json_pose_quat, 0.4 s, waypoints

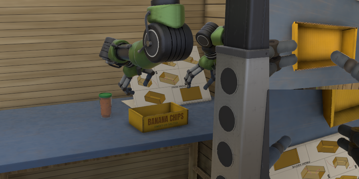R 432 -141 932, 40 23 -89, -2 97 25, 73, tips 0 -46 146, 12 45 147, -12 44 147. L 445 120 939, 39 -30 -87, 1 -95 33, 47, tips 0 32 130, 12 -32 131, -12 -31 131. Base. Camera -760 615 1263, 90 -36 -24, -37 -93 -1
{"right": {"position": [0.432, -0.141, 0.932], "rotation": [0.205, 0.016, 0.971, 0.123], "gripper": 0.073, "thumb": [0.000, -0.046, 0.146], "index": [0.012, 0.045, 0.147], "middle": [-0.012, 0.044, 0.147]}, "left": {"position": [0.445, 0.120, 0.939], "rotation": [0.161, 0.966, 0.037, 0.197], "gripper": 0.047, "thumb": [0.000, 0.032, 0.130], "index": [0.012, -0.032, 0.131], "middle": [-0.012, -0.031, 0.131]}, "base": [0.000, 0.000, 0.000]}

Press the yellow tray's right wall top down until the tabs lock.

{"right": {"position": [0.433, -0.141, 0.932], "rotation": [0.206, 0.017, 0.971, 0.121]}, "left": {"position": [0.439, 0.140, 0.940], "rotation": [0.148, 0.967, 0.040, 0.206], "gripper": 0.046, "index": [0.012, -0.031, 0.131], "middle": [-0.012, -0.032, 0.131]}}
